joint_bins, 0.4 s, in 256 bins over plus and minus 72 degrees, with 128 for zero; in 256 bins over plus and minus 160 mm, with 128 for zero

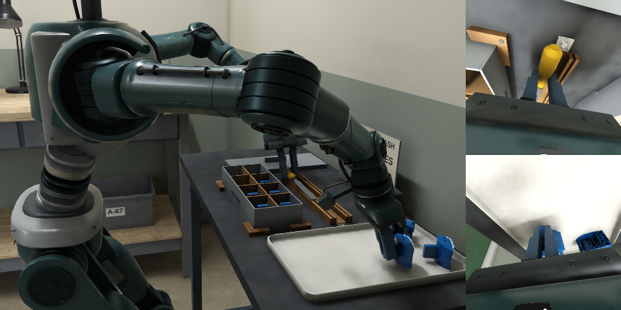R joints 100 56 -124 97 -105 52 -122, 526 -330 37, 32 -5 -95, 15 99 0, 7. L joints 101 30 -129 85 -56 41 123, 519 118 33, 5 -38 -93, 100 -2 6, 18. Torso joints 386. Base. Camera 42 -955 451, 27 92 -30, 96 -28 1

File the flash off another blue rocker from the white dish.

130 116 138 116 162 148 130 0 128 128 128 128 128 128 128 0 128 128 128 128
